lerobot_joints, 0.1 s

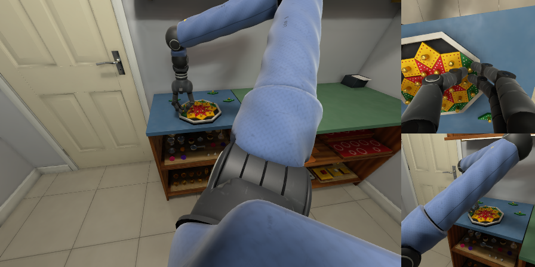R joints 3 120 -15 111 -67 23 87, 511 -717 836, 0 0 -100, 91 41 1, 2, tips 0 -12 177, 15 15 178, -15 9 177. Torso joints 444. Base. Head -64 39. Camera 91 -85 1270, 34 -69 -63, -90 -44 0
{"j1.pos": 3.0, "j2.pos": 120.2, "j3.pos": -15.4, "j4.pos": 111.3, "j5.pos": -67.4, "j6.pos": 23.5, "j7.pos": 86.9, "grip.pos": 1, "thumb_x.pos": 0.0, "thumb_y.pos": -12.0, "thumb_z.pos": 176.9, "index_x.pos": 15.2, "index_y.pos": 15.1, "index_z.pos": 178.4, "middle_x.pos": -15.2, "middle_y.pos": 9.3, "middle_z.pos": 177.4, "t1.pos": 443.8, "forward.pos": 0.0, "left.pos": 0.0, "turn_left.pos": 0.0, "pan.pos": -63.7, "tilt.pos": 39.0}

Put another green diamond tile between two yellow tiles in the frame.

{"j1.pos": 3.2, "j2.pos": 120.2, "j3.pos": -15.6, "j4.pos": 111.4, "j5.pos": -67.3, "j6.pos": 23.5, "j7.pos": 85.9, "grip.pos": 0, "thumb_x.pos": 0.0, "thumb_y.pos": -8.5, "thumb_z.pos": 175.5, "index_x.pos": 15.2, "index_y.pos": 10.9, "index_z.pos": 177.2, "middle_x.pos": -15.2, "middle_y.pos": 9.1, "middle_z.pos": 177.0, "t1.pos": 443.8, "forward.pos": 0.0, "left.pos": 0.0, "turn_left.pos": 0.0, "pan.pos": -63.7, "tilt.pos": 39.0}
